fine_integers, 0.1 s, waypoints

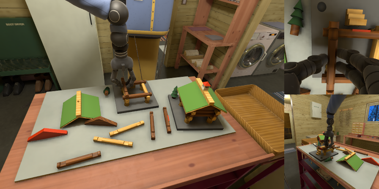R 645 -100 123, -3 4 -100, -27 96 5, 13, tips 0 -18 176, 15 17 179, -15 18 178. Base. Camera 1296 -7 617, -76 1 -65, -2 100 5
64468,-9953,12333,4189,-30887,-718,1303,0,-1780,17644,1517,1749,17873,-1517,1797,17804,0,0,0

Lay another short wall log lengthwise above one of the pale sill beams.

64435,-9890,11320,4187,-30893,-719,19,0,-680,17242,1517,771,17558,-1517,990,17532,33,54,1
